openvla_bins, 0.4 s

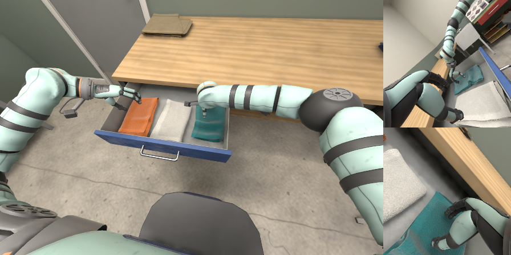R 68 -80 629, 2 60 80, 20 -78 59, 53, tips 12 7 104, 18 72 106, 3 73 106. L -222 -84 469, 37 37 85, -89 41 21, 53, tips 13 -6 105, 18 -72 105, 4 -72 105. Base. Head 12 46. Camera 1230, -5 -48 -87

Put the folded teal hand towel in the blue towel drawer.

118 138 116 137 129 127 146 128 131 128 128 127 128 128 127 127 128 128 128 128 128 128 169 128 128 128 128 128 128 128 128 128 128 128 128 128 128
